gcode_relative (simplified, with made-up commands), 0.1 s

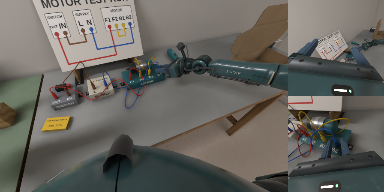R 606 -168 66, 64 59 -49, 69 -73 1, 27. L 353 256 460, 87 -49 -7, -47 -77 -43, 110. Base. Head -9 49. Camera 106 -12 445, 65 -10 -75, -15 -99 0

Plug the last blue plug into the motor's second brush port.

T1 G91 G1 X-1.0 Y-1.7 Z0.9
